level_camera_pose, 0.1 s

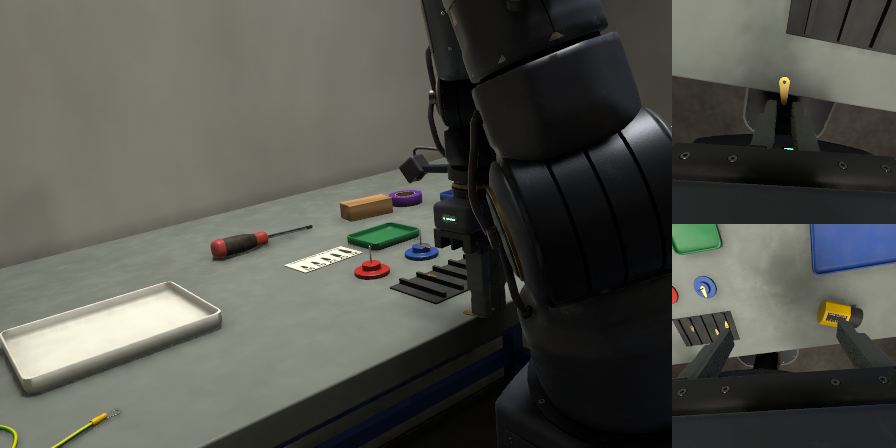R 257 55 949, 0 100 0, 84 0 54, 110. L 138 268 628, 0 100 0, 75 0 66, 15. Camera 288, -3 25 97, 99 11 0
R564514487500600500584500554110 L534567407500600500575500566015

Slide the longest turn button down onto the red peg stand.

L534569407500600500575500566015
